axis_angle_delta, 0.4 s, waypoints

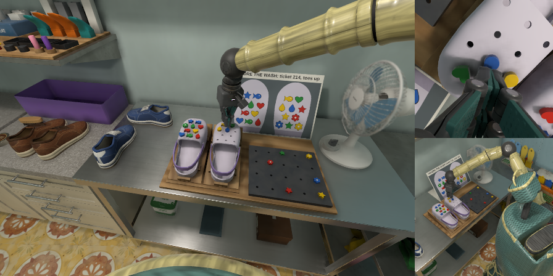R 701 193 177, 8 7 -99, -62 78 0, 0. Base. Camera 127 32 615, 68 29 -67, 39 -92 0

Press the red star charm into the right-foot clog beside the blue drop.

position: -0.4 -1.0 0.0; rotation: -0.63 0.72 -0.30 1.7
base: 0.0 0.0 0.0
